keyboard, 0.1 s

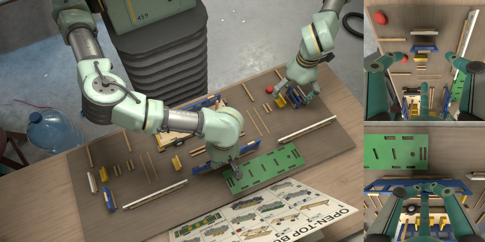R 47 830 273, 0 100 0, -99 0 13, 2, tips 0 -7 146, 6 3 146, -11 7 147. L 290 797 493, 0 100 0, 79 0 -61, 96, tips 0 56 147, 48 -28 146, -48 -28 147. Base. Camera 914, -8 89 44, 100 9 0

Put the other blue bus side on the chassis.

R> a9 r10 w10 i1 x2
